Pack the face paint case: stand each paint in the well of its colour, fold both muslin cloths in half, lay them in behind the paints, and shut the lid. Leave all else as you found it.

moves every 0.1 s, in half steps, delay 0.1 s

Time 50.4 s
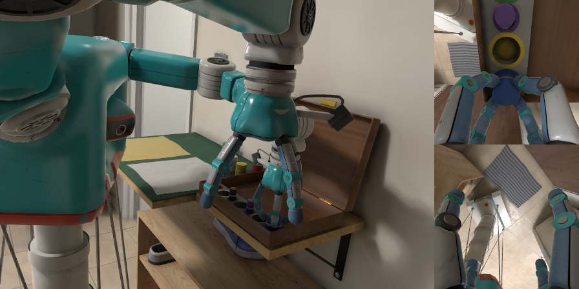C517 R514549359500600500416500446126t500427623i572500623m500572623r428500623e471489301 L536595431498600502521498598029t500521623i522500623m500478623r479500623e498530490

Lt500503500i503500500m500497500r497500500
Lt500504499i504500499m500496499r496500499
Lt500508500i509500500m500492500r491500500
Lt500512500i512500500m500488500r487500500
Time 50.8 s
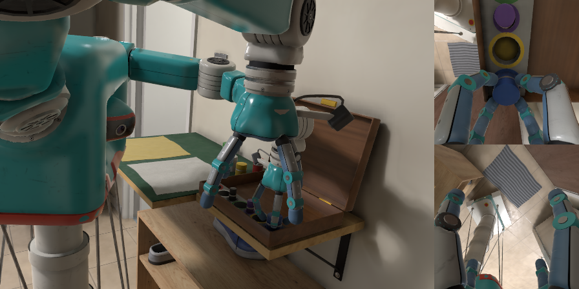C517 R514549359500600500416500446126t500427623i572500623m500572623r428500623e471489301 L536595431498600502521498598036t500525622i525500623m500475623r476500623e498530490

hold
Lt500507500i507500500m500493500
Lm500496500
hold
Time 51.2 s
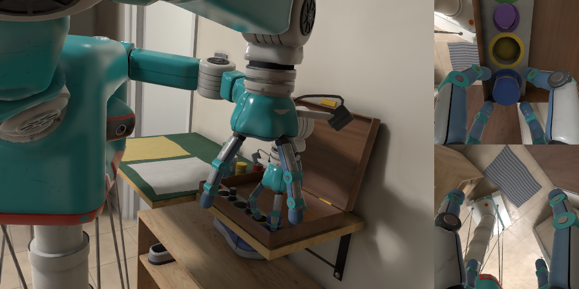C517 R514549359500600500416500446126t500427623i572500623m500572623r428500623e471489301 L536595431498600502521498598058t500536623i536500623m500465623r464500623e498530490

hold
hold
L498496499
L498486499
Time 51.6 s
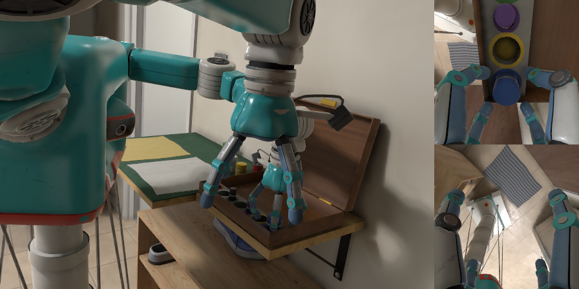C517 R514549359500600500416500446126t500427623i572500623m500572623r428500623e471489301 L536595431498600502521498598060t500537623i537500623m500463623r464500623e498530490

L500470500
L498452513
L492438537
L488446566
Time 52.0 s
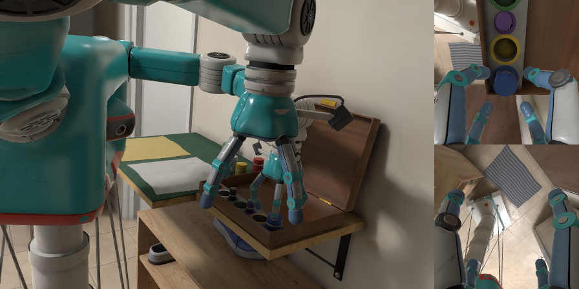C517 R514549359500600500416500446126t500427623i572500623m500572623r428500623e471489301 L536588433499600502521498598060t500537623i537500623m500463623r464500623e498526491

L485470591
L481490606499500502500
L481496608
L481496608
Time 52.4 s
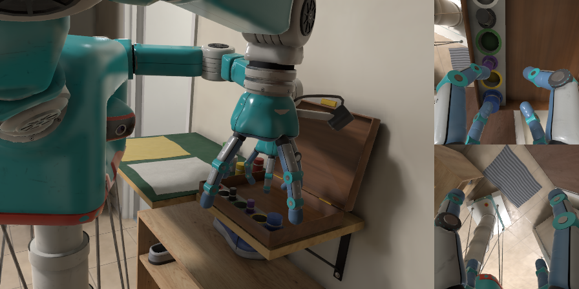C517 R514549359500600500416500446126t500427623i572500623m500572623r428500623e471489301 L533582453499600501521499598060t500537623i537500623m500463623r464500623e498521511

L481496608500500500500
L481496608
L481496606
L480496607
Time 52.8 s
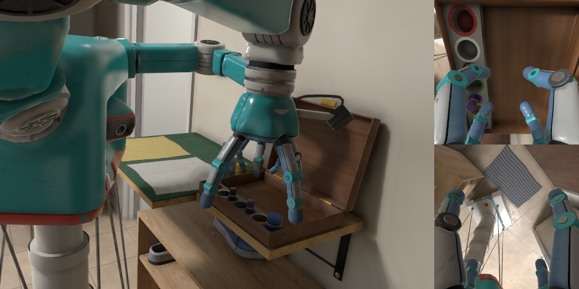C517 R514549359500600500416500446126t500427623i572500623m500572623r428500623e471489301 L529582477499600501521499598060t500537623i537500623m500463623r464500623e491520534

L481496608500500500500
L481496608
L483494607
L482502601497500500500
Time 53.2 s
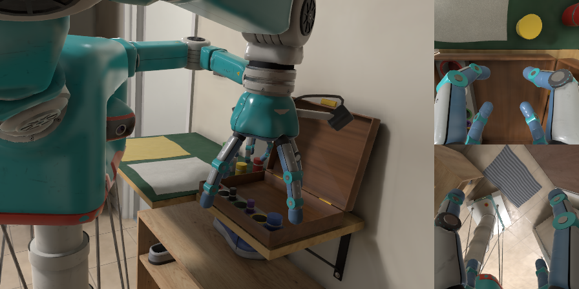C517 R514549359500600500416500446126t500427623i572500623m500572623r428500623e471489301 L526582500500600501521499598060t500537623i537500623m500463623r464500623e480519551

L482514594
L486524569
L494532535
L497528510
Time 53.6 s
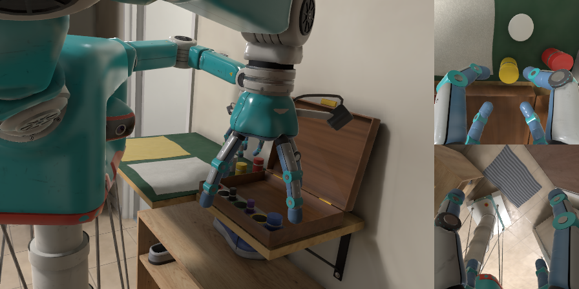C517 R513549359500600500416500446126t500427623i572500623m500572623r428500623e471489301 L523586518500600499521501598060t500537623i537500623m500463623r464500623e468519562

L499514502
hold
hold
hold
L500512497t500492500i491500500m500508500r508500500
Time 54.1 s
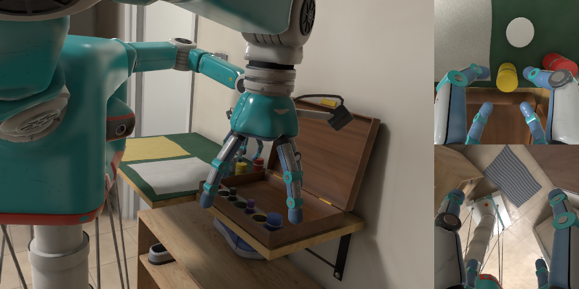C517 R513549359500600500416500446126t500427623i572500623m500572623r428500623e471489301 L523589518499600500521501598060t500537623i537500623m500463623r464500623e468521563

L500530497t500489500i488500500m500512500r512500500
L500538497t500489500i488500500r512500500
L501534498t500489500i487500500m500512500r512500500
L500520500t500491500m500509500r509500500
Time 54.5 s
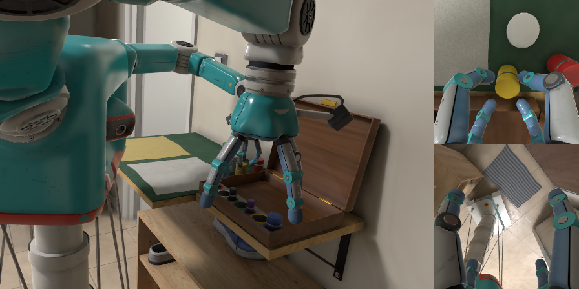C517 R514549359500600500416500446126t500427623i572500623m500572623r428500623e471489301 L523595518499600500521501598042t500527623i528500624m500472623r473500623e469524562

Lt500497499i493500497m500506498r506500498
Lt500494497i489500495m500509496r510500495
Lt500491495i485500492m500513493r514500493
L498498499m500512495
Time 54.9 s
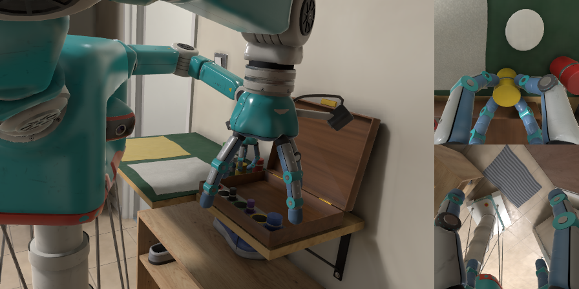C517 R513549359500600500416500446126t500427623i572500623m500572623r428500623e471489301 L523597518499600500521501598031t500522623i522500623m500478623r478500623e469525562

Lt500495498i491500496m500507497r508500497
L498494499
L498480499
L500462500
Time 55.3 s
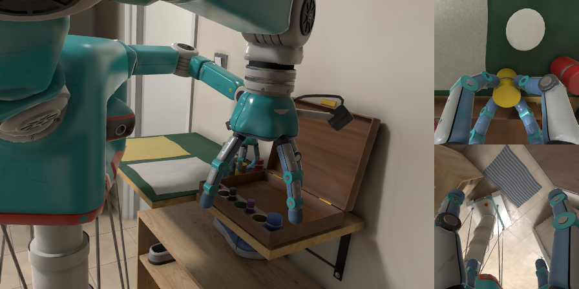C517 R514549359500600500416500446126t500427623i572500623m500572623r428500623e471489301 L523597518499600500521501598030t500522622i521500623m500479622r479500622e469525562

L500438497
L500420490
L503418470e514462485
L506430442e528466473
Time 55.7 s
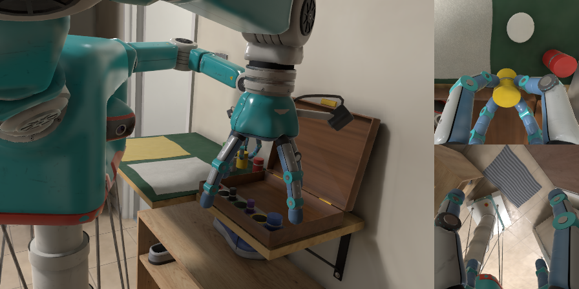C517 R514549359500600500416500446126t500427623i572500623m500572623r428500623e471489301 L524586517500600500521500598030t500522622i521500623m500479622r479500623e468520562

L507454418
L507476403503500500500
L508490399
L508492399
